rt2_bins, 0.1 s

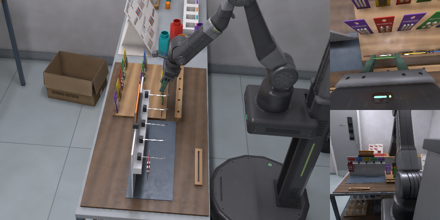R 561 -36 124, 30 1 -96, 2 -100 0, 54. Base. Camera 491 1485 1375, 3 -73 -68, -100 -7 4

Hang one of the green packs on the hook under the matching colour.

0 119 140 136 128 125 128 141 128 128 128
